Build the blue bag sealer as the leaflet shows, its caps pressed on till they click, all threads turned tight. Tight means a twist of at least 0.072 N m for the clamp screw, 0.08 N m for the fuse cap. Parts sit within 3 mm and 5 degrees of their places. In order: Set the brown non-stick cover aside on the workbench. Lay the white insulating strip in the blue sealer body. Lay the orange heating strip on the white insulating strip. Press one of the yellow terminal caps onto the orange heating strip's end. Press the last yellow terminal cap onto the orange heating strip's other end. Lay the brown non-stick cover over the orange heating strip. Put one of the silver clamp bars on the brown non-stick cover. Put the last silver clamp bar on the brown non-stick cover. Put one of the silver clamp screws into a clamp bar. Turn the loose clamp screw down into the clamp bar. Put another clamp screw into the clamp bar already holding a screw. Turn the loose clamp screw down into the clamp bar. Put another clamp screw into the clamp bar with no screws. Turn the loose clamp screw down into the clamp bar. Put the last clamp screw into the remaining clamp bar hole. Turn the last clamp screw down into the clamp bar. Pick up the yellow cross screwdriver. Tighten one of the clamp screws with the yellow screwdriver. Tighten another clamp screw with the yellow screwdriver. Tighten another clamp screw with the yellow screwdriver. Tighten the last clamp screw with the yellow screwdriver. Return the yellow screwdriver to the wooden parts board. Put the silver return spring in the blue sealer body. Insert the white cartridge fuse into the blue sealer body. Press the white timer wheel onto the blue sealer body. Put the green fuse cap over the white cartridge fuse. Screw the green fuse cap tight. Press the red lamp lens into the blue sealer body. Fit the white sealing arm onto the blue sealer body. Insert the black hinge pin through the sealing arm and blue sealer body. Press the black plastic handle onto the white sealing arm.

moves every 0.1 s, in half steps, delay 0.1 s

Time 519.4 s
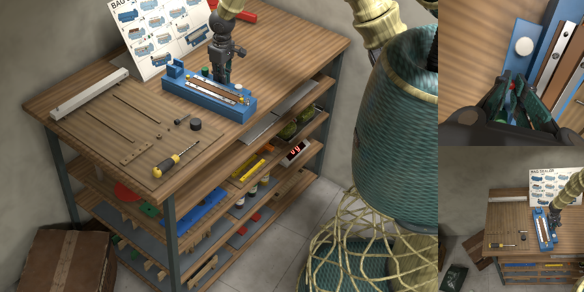C544 R503802646500600501445501416010e556637630

R500522500
R500528500
R502530500
R502532500
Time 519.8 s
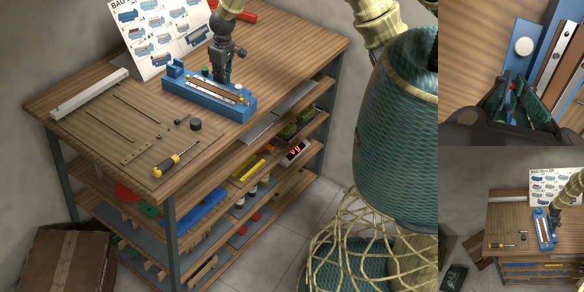C544 R503802646500600501445501416010e555638630

R502530500500500498500
hold
hold
R502522500
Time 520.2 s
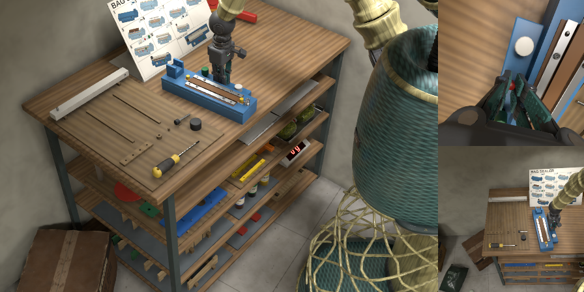C544 R503803646500600501445501416010e555638629

R502512500
R502504500
R500496500
R500494500
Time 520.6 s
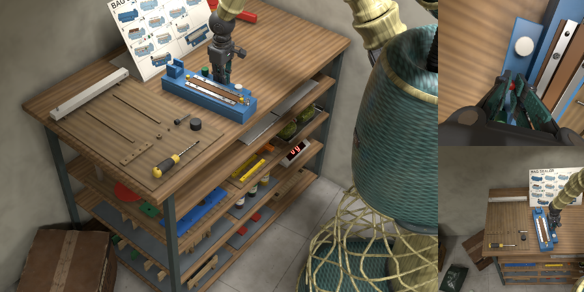C544 R503803646500600501445501416010e555637629

hold
hold
R500494500500500500510
R500494500500500500506
hold
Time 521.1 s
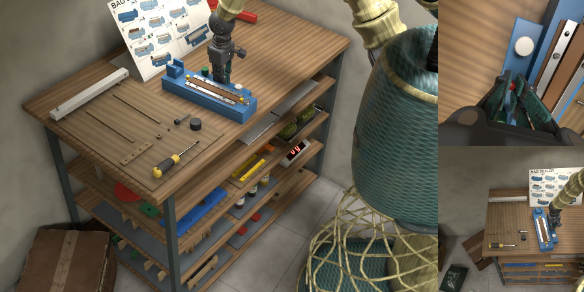C544 R503802646500600501445501417015e555637629

hold
hold
hold
hold
R502490499
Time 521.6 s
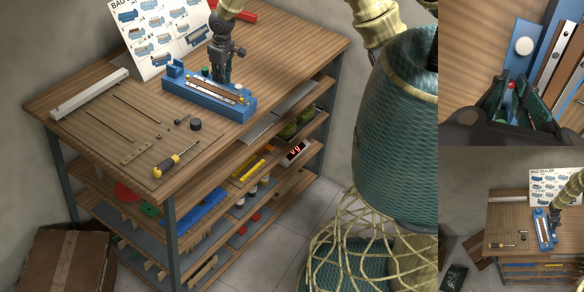C544 R503802646500600501445501416016e556637629

R500478500500500500539
R496458499
R489440495500496500500e540470489
R466430487500488500500e538474489
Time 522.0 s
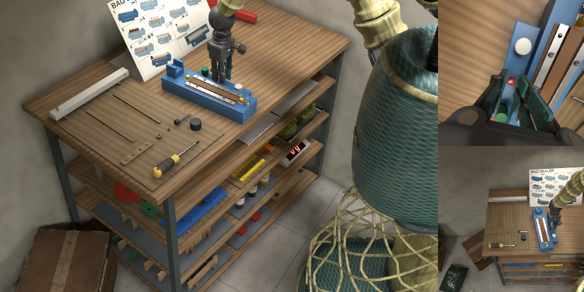C544 R503796646501600501445501416044e562632628

R438432484500480500500e521486491
R404448480500470500500e490506498
R378468475500460500500e463526509
R368488475500454500500e444542519
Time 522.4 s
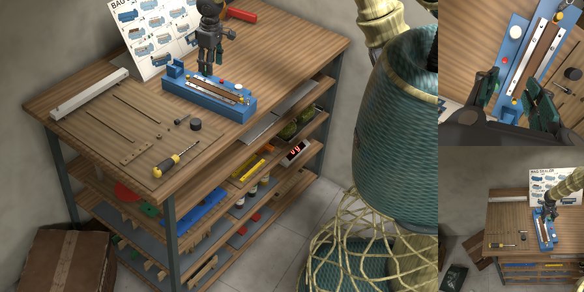C544 R487782642500600501461501408055e561633627

R369498479500454500500e436552523
R373500486500454500500
R376500491500454502500
R380502494500452502500
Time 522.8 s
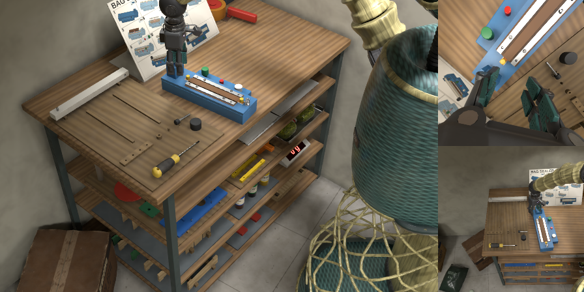C544 R462781638501600502490502400055e550642630

R385504500500452502500
R389502505500452502500
R394502510500454502500
R397502515500454502500
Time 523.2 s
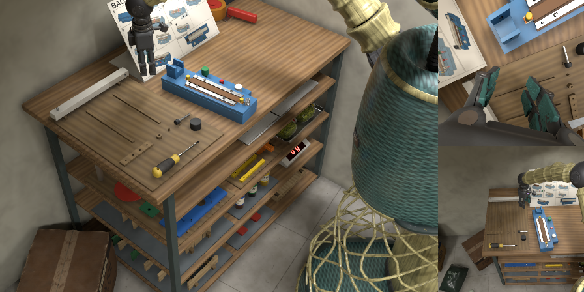C544 R435781638501600501530501405055e534660636

R402502520500452502500
R407502526500452502500
R412504531500454502500
R426512531501460502500
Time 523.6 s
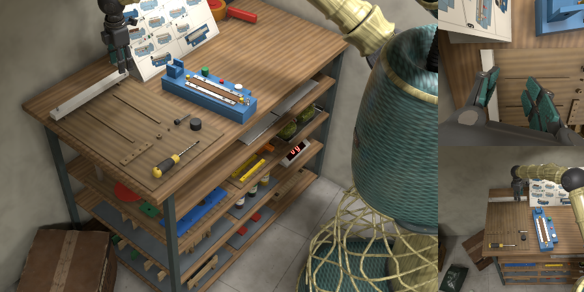C544 R416781641501600501557500418055e526673638

R442524526501466502500
R462546519500476502500
R480564514500488502500
R492560506
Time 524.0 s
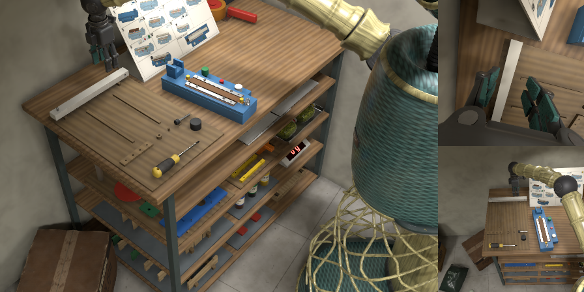C544 R403789647501600501576500435055e516692639

R498540501501498502500
R500516500
R502504499
hold
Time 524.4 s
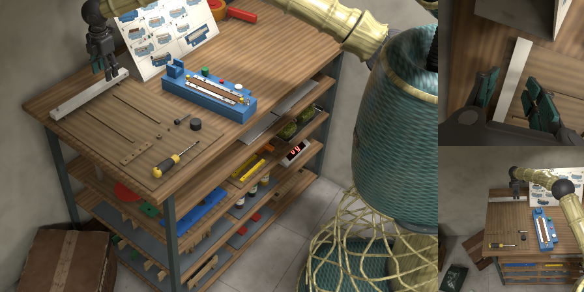C544 R402796647500600501577501436055e515695639

hold
R500514498500502500488
R501530496
R501542496
